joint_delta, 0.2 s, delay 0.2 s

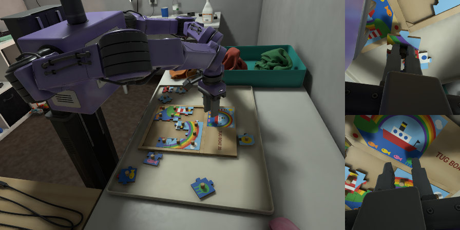R joints 106 6 65 86 -47 -82 48, 474 40 66, -1 0 -100, 73 -68 -1, 30. L joints 74 47 103 113 -61 -117 -16, 454 150 78, 1 1 -100, -87 50 -1, 11. Torso joints 661. Base. Camera 575 -615 534, -29 76 -58, 95 29 -10

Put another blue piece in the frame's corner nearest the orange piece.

R447512500325521451375500 L549393410572493538941496 B500500500
